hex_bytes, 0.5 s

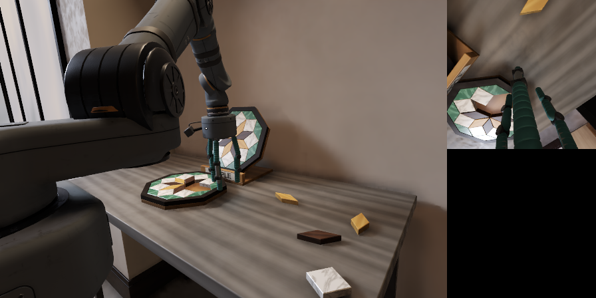R -16 251 722, 1 100 1, 70 0 -71, 71. Base. Camera 317, -1 21 98, 100 6 0

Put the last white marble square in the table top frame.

607D757DB80B7F79E8718800800800
